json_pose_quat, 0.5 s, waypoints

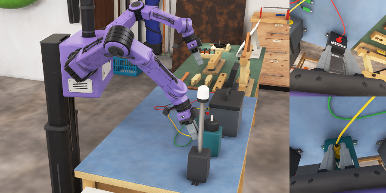R 555 -277 914, 43 -10 -90, 23 97 0, 16. L 579 259 1082, 43 0 -90, 0 100 0, 32. Base. Camera 496 -1659 1610, -10 93 -36, 99 11 0
{"right": {"position": [0.555, -0.277, 0.914], "rotation": [0.223, 0.113, 0.968, -0.027], "gripper": 0.016}, "left": {"position": [0.579, 0.259, 1.082], "rotation": [0.222, 0.001, 0.975, -0.002], "gripper": 0.032}, "base": [0.000, 0.000, 0.000]}

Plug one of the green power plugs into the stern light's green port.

{"right": {"position": [0.548, -0.275, 0.922], "rotation": [0.222, 0.113, 0.968, -0.027], "gripper": 0.032}, "left": {"position": [0.578, 0.260, 1.082]}}
